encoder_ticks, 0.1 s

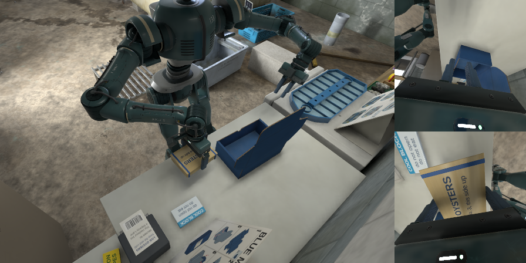R joints 77 55 -80 104 82 -91 -44, 453 -264 122, 0 0 -100, -100 -4 0, 102. L joints 64 64 -60 106 104 -80 -51, 437 226 180, 1 -49 -87, 100 1 1, 26. Torso joints 446. Base. Camera 803 -549 802, -49 41 -77, 60 80 4
2921,2677,1133,3232,2984,1015,1546,102,2780,2772,1367,3259,3227,1133,1471,26,446,0,0,2048

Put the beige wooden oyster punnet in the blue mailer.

2928,2578,1127,3203,2974,1004,1625,99,2780,2773,1367,3259,3227,1134,1471,26,446,0,0,2048
